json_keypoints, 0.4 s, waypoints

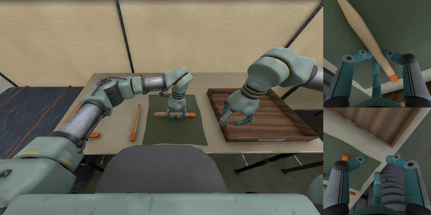R 357 -286 142, 0 0 -100, -100 0 0, 47, tips 0 -32 147, 27 16 146, -27 16 146. L 460 -78 36, 0 0 -100, 100 -3 0, 26, tips 0 24 147, 16 -11 145, -16 -11 145. Base. Head 0 50. Camera 103 -3 528, 64 0 -77, 0 -100 0
{"right": {"points": [357.7, -285.7, 261.8, 391.0, -285.6, 141.7, 323.6, -285.5, 141.9], "thumb": [0.0, -32.0, 146.8], "index": [27.2, 16.0, 146.2], "middle": [-27.2, 16.0, 146.2]}, "left": {"points": [460.7, -78.0, 155.9, 483.3, -78.7, 35.8, 437.2, -77.1, 35.9], "thumb": [0.0, 23.8, 146.7], "index": [16.3, -11.2, 145.1], "middle": [-16.2, -11.2, 145.0]}, "base": [0.0, 0.0, 0.000], "head": [-0.001, 0.871]}

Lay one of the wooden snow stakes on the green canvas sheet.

{"right": {"points": [357.8, -285.7, 261.7, 391.4, -285.7, 141.6, 323.5, -285.6, 141.8], "thumb": [0.0, -32.2, 146.9], "index": [27.5, 16.2, 146.2], "middle": [-27.5, 16.2, 146.2]}, "left": {"points": [460.1, -77.3, 141.2, 475.5, -77.8, 21.2, 444.1, -76.7, 21.3], "thumb": [0.0, 21.3, 145.8], "index": [15.9, -9.1, 144.2], "middle": [-15.8, -9.2, 144.1]}}
